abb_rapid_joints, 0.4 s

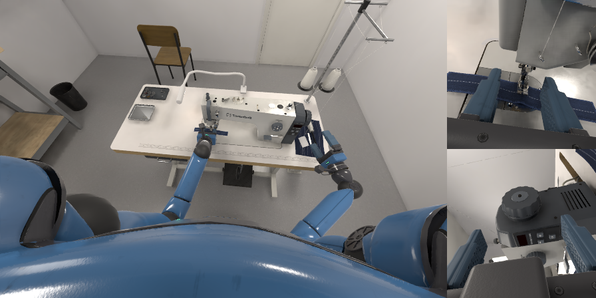R joints 45 -4 105 84 -64 13, 524 -381 158, 95 31 0, 0 1 -100, 94. L joints -13 0 94 -23 -31 -155, 632 138 28, 91 0 -42, 0 -100 0, 49. Torso joints 595. Camera 98 7 744, 50 5 -86, 10 -99 0
T_ROB_R: MoveAbsJ [45.3,-4.3,105.4,84.5,-63.6,12.6], vmax, fine, tool0;
T_ROB_R: g_MoveTo 93.7;
T_ROB_L: MoveAbsJ [-12.6,0.1,94.1,-22.7,-31.3,-155.1], vmax, fine, tool0;
T_ROB_L: g_MoveTo 49.1;
Set_torso [594.9];

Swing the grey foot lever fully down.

T_ROB_R: MoveAbsJ [45.2,-4.3,105.2,84.5,-63.5,12.6], vmax, fine, tool0;
T_ROB_L: MoveAbsJ [-7.6,-3.2,109.9,-7.9,-52.1,-156.8], vmax, fine, tool0;
T_ROB_L: g_MoveTo 9.1;
